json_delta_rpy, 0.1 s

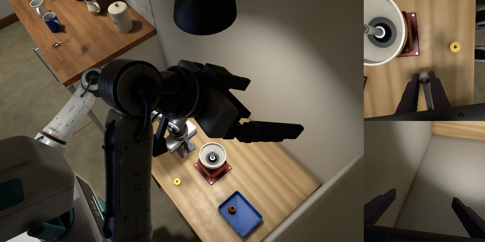R 554 -142 699, 77 -18 -62, 8 98 -18, 128. L 486 126 88, 1 -1 -100, -99 -15 0, 22. Base. Camera 325 -302 1092, 20 48 -85, 84 -53 -10

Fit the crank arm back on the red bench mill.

{"left": {"position": {"x": 5.9, "y": -6.9, "z": 22.3}, "rotation": {"roll": -0.1, "pitch": 0.0, "yaw": 0.6}, "grip": 0.00}}
